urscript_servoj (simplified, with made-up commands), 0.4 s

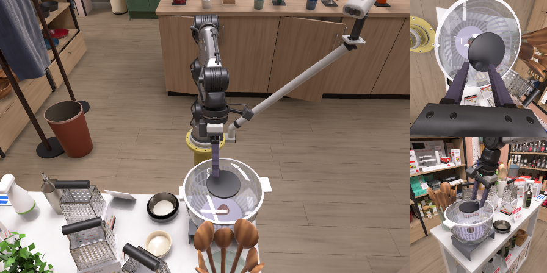R joints -3 -4 12 89 -1 64 97, 413 23 249, 33 1 -94, 94 -6 33, 40. Camera 915 -9 828, -74 1 -68, 1 100 0
servoj([-0.0601, -0.0641, 0.2120, 1.5490, -0.0096, 1.1101, 1.6955])
rq_move(128)

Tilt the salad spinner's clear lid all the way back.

servoj([-0.0650, -0.2071, 0.2676, 1.6961, -0.0227, 0.8482, 0.9854])
